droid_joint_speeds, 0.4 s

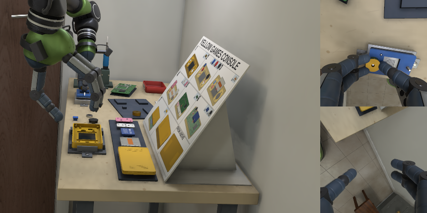R joints -12 -5 105 9 -112 13, 455 -121 189, 44 10 -89, 90 -3 44, 59, tips 0 -38 145, 12 38 147, -12 38 147. L joints 77 22 44 23 -99 34, 213 622 43, 0 1 -100, 41 -91 -1, 14, tips 0 17 143, 12 -14 146, -12 -13 145. Torso joints 832. Base. Camera 761 -966 443, -17 95 -26, 97 20 9

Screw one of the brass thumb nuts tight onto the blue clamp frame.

[0.00, 0.00, 0.00, 0.00, 0.00, 0.00, 0.53, 0.000, 0.000, 0.000, 0.000, 0.000, 0.000, 0.000, 0.000, 0.000, 0.02, -0.06, 0.10, 0.08, 0.03, 0.11, 1.00, 0.000, 0.000, 0.000, 0.000, 0.005, -0.003, 0.000, 0.000, 0.000, 0.000, 0.000, 0.000, 0.003]
